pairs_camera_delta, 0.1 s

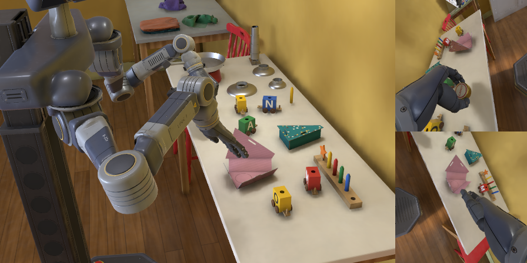R 30 85 1220, -17 94 30, 71 -10 70, 29, tips 56 104 75, 27 144 97, 5 151 106, -17 145 97, -40 123 85. L 23 -84 1673, 6 86 51, -62 -37 70, 39, tips 15 -20 124, 24 -73 125, 6 -74 125, -10 -40 58, -21 -40 53. Base. Camera 876, -6 -86 -50

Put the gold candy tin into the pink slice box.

R: position x=+0 y=+0 z=+0 thumb thumb_x=+0 thumb_y=+0 thumb_z=+1 index index_x=+0 index_y=-1 index_z=+0 middle middle_x=+0 middle_y=+3 middle_z=-4 ring ring_x=+0 ring_y=+0 ring_z=+0 little little_x=+0 little_y=+0 little_z=+0 | L: position x=-2 y=-43 z=-27 rotation rx=-0.1 ry=+0.0 rz=+0.0 grip=-15 thumb thumb_x=+1 thumb_y=-13 thumb_z=-2 index index_x=-1 index_y=+6 index_z=-1 middle middle_x=+1 middle_y=+8 middle_z=-2 ring ring_x=-1 ring_y=-1 ring_z=-1 little little_x=+0 little_y=-1 little_z=-1 | base forward=+0 left=+0 turn_left=+0.0
